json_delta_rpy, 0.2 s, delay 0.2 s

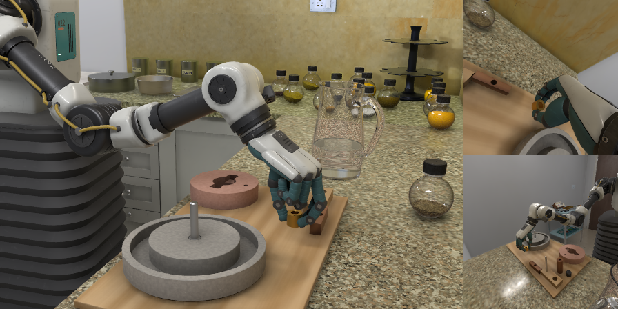R 672 -363 73, 0 0 -100, 97 -22 0, 17, tips 15 31 124, 24 63 125, 7 63 125, -9 40 60, -21 40 54. Base. Camera 750 -1111 404, -22 93 -30, 97 24 1

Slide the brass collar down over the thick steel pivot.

{"arm": {"position": {"x": -35.1, "y": -20.0, "z": 20.8}, "grip": 0.02, "ring": {"ring_x": -0.9, "ring_y": 0.9, "ring_z": -1.2}}}
